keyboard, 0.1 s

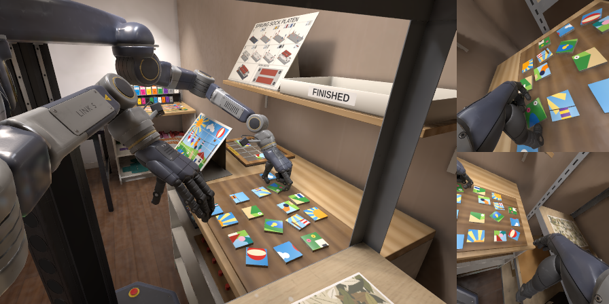R -91 283 401, 0 100 0, 97 0 -26, 96, tips 15 -12 123, 21 106 124, 4 106 125, -13 107 122, -28 104 102. L 174 439 730, 0 100 0, -68 0 73, 36, tips 16 -12 112, 15 -82 113, 6 -44 74, -10 -40 66, -21 -39 59. Base. Camera 458, 0 39 92, 100 -1 0

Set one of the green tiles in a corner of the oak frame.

L> f3 x1
